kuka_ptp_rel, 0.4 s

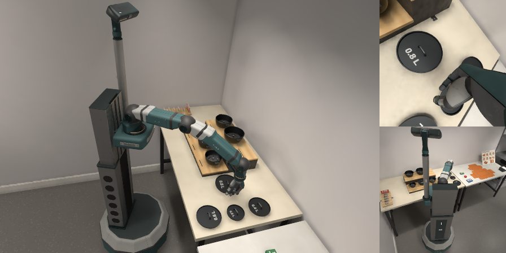R joints 18 77 42 59 -44, 665 -208 81, -51 -28 -81, 73 35 -58, 8, tips 15 30 124, 15 63 125, 6 43 74. Torso joints 753. Base. Camera 456 -1120 1151, -5 82 -57, 99 11 7

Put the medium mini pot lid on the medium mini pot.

PTP_REL {A1 0.03, A2 -0.54, A3 0.93, A4 -0.47, A5 -0.03}
GRIP(7.7)
SET_base({forward 110.3, left 0.0, turn_left 0.00})
